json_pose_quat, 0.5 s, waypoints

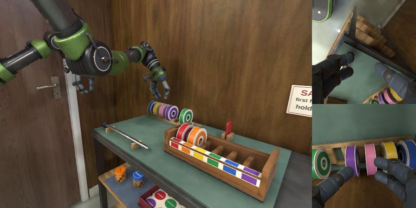R 687 -266 1005, 24 -8 -97, 32 95 0, 30, tips 0 -24 145, 12 23 147, -12 23 147. L 486 31 1043, 14 -23 -96, 97 21 9, 30, tips 0 24 146, 12 -23 147, -12 -23 147. Base. Camera -22 -604 1155, 86 45 -24, 46 -89 1
{"right": {"position": [0.687, -0.266, 1.005], "rotation": [0.125, 0.160, 0.979, -0.022], "gripper": 0.030, "thumb": [0.000, -0.024, 0.145], "index": [0.012, 0.023, 0.147], "middle": [-0.012, 0.023, 0.147]}, "left": {"position": [0.486, 0.031, 1.043], "rotation": [0.128, 0.628, 0.766, -0.048], "gripper": 0.030, "thumb": [0.000, 0.024, 0.146], "index": [0.012, -0.023, 0.147], "middle": [-0.012, -0.023, 0.147]}, "base": [0.000, 0.000, 0.000]}

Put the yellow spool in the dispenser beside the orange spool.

{"right": {"position": [0.735, -0.220, 0.982], "rotation": [0.128, 0.160, 0.979, -0.020], "thumb": [0.000, -0.023, 0.145]}, "left": {"position": [0.486, 0.032, 1.043]}}
